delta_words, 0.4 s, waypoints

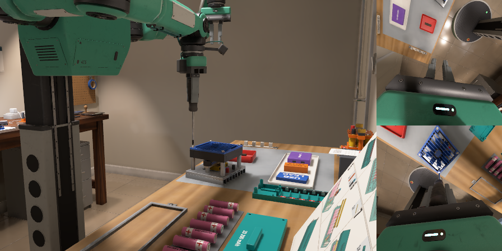R 12 66 963, -1 100 1, 31 1 -95, 29. L 107 -133 1275, -1 100 -1, -98 0 18, 18. Base. Camera 309, 0 15 99, 100 1 0

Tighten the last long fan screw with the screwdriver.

R right 1 up 1 ccw 6 close 29 L down 1 B500499500
